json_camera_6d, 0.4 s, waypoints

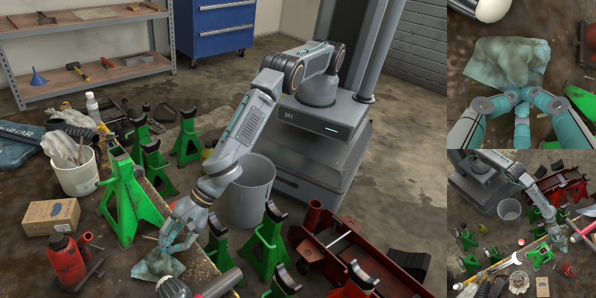R -144 250 780, -56 82 14, -73 -57 37, 0, tips 0 -6 148, 7 2 149, -8 6 149. Camera 980, 4 -80 -60
{"arm": {"position": [-0.144, 0.250, 0.780], "rotation": [-0.381, -0.107, -0.918, -0.735, -0.568, 0.371], "gripper": 0.000, "thumb": [0.000, -0.006, 0.148], "index": [0.007, 0.002, 0.149], "middle": [-0.008, 0.006, 0.149]}}

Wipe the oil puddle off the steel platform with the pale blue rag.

{"arm": {"position": [-0.147, 0.242, 0.791], "rotation": [-0.392, -0.096, -0.915, -0.738, -0.560, 0.375], "gripper": 0.001, "thumb": [0.000, 0.006, 0.142], "index": [-0.009, -0.005, 0.140], "middle": [0.008, -0.005, 0.139]}}
